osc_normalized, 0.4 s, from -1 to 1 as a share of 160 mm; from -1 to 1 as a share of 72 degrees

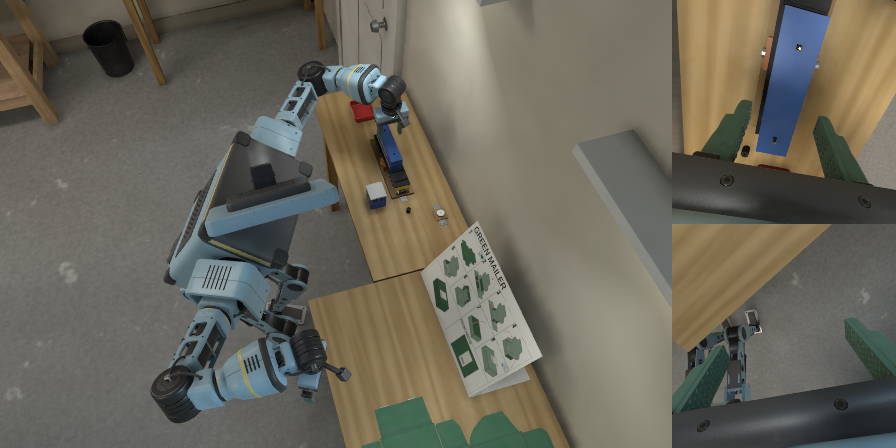R 349 -422 269, 0 0 -100, 0 -100 0, 110. L 407 492 156, 1 0 -100, -89 -45 -1, 60. Base. Camera 535 -773 1645, -14 50 -86, 98 20 -4

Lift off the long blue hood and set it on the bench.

[0.000, 0.000, 0.000, 0.000, 0.000, 0.000, -1.00, 0.006, -0.020, -0.353, 0.001, -0.002, 0.000, -0.09, 0.000, 0.000, 0.000]
